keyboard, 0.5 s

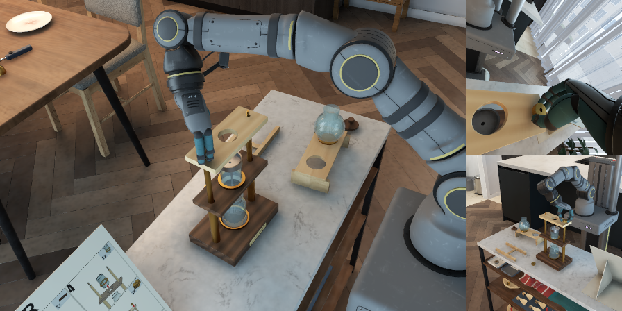R -82 540 584, 0 100 0, 20 0 -98, 20, tips 13 23 104, 18 55 105, 3 55 105. Base. Camera 843, -4 69 73, 100 5 0

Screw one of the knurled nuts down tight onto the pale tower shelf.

> e45 x15 thumb 0 1 0 index 0 -1 0
